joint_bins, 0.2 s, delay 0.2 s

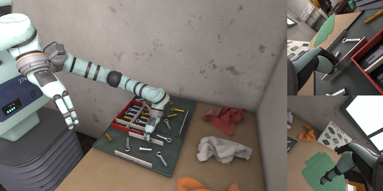R joints 140 57 -97 115 -119 109 -107, 436 -98 1183, 0 0 -100, 89 -45 0, 81, tips 13 -10 103, 18 89 104, 3 90 105. L joints 55 38 -36 64 119 -96 -45, 553 183 832, 0 0 -100, 8 100 0, 0, tips 13 -34 104, 20 -46 105, 5 -46 105. Torso joints 243. Camera 734 -326 1439, -30 77 -56, 94 34 -4

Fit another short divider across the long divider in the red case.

128 128 128 128 128 128 128 255 128 128 128 128 128 128 128 128 128 123 146 128 154 137 121 143 0 128 128 128 128 128 128 128 128 128 128
